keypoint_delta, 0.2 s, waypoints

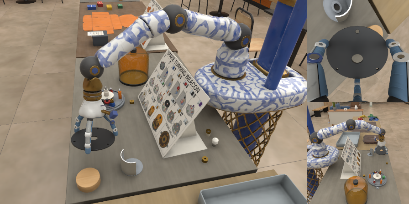R -191 606 586, -4 96 -27, -87 -17 -47, 142, tips 0 -82 146, 70 38 146, -72 39 145. Base. Camera 722, 2 60 80, 100 -4 0

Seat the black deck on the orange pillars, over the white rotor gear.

R497478572482499535530509497t500516505i486489504m514488504 B500500500
